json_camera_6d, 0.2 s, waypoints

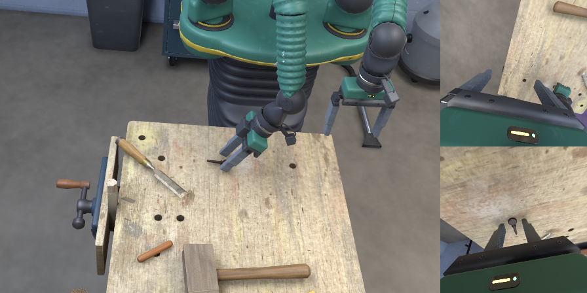R 14 34 1554, -60 56 57, 2 72 -69, 44. L 312 -40 1386, -12 68 72, -99 -3 -13, 110. Camera 1158, 12 -69 -72
{"right": {"position": [0.014, 0.034, 1.554], "rotation": [0.799, 0.402, 0.446, 0.021, 0.724, -0.690], "gripper": 0.044}, "left": {"position": [0.312, -0.040, 1.386], "rotation": [0.067, 0.728, -0.682, -0.991, -0.032, -0.131], "gripper": 0.110}}

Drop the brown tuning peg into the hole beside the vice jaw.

{"right": {"position": [0.015, 0.035, 1.555], "rotation": [0.800, 0.401, 0.446, 0.021, 0.724, -0.690], "gripper": 0.044}, "left": {"position": [0.312, -0.040, 1.386], "rotation": [0.067, 0.728, -0.683, -0.991, -0.031, -0.131], "gripper": 0.110}}
